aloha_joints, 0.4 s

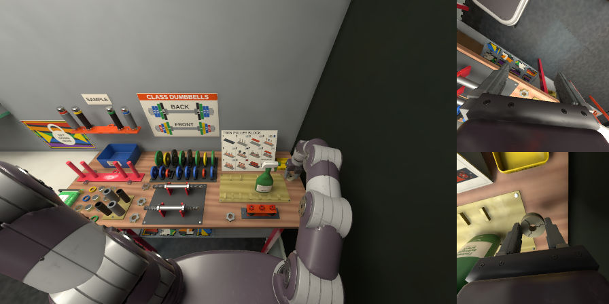R joints 20 55 16 59 0 50 163, 549 -364 822, 1 0 -100, -5 -100 0, 48. L joints 64 0 27 131 0 23 -39, 161 401 904, 1 0 -100, -42 91 -1, 94. Torso joints 655. Base. Camera 14 0 1535, 72 0 -70, 0 -100 0
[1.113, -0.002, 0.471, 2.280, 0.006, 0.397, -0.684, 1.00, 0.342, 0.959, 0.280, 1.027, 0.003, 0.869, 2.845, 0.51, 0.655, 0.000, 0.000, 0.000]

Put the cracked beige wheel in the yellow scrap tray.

[1.117, -0.005, 0.471, 2.282, 0.006, 0.397, -0.687, 1.00, 0.343, 0.954, 0.282, 1.031, 0.003, 0.868, 2.844, 0.40, 0.655, 0.091, -0.001, 0.000]
